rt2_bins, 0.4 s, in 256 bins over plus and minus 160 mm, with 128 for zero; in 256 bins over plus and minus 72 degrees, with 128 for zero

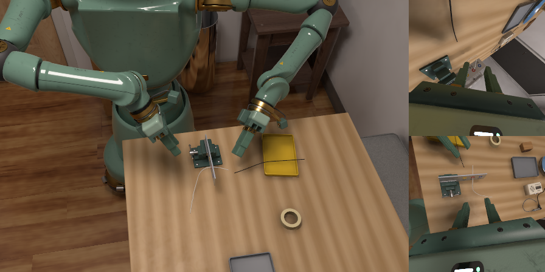R 482 133 915, 23 53 -82, 91 17 37, 35. L 453 309 852, 72 -46 -52, 63 12 76, 35. Camera 1094 193 1808, -59 2 -81, 0 100 2

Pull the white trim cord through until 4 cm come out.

0 128 128 128 128 128 128 174 115 136 147 127 142 129 174
